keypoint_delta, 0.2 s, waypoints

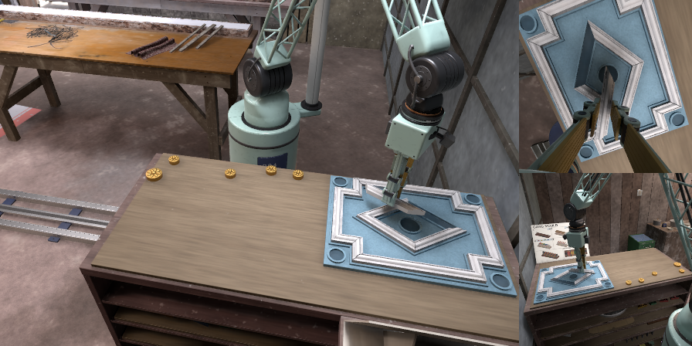R 360 684 746, -2 100 0, -64 -1 -77, 24. Base. Camera 786, 1 64 77, 100 -1 0

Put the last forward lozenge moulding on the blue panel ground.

R596506491502499490509500507 B500500500
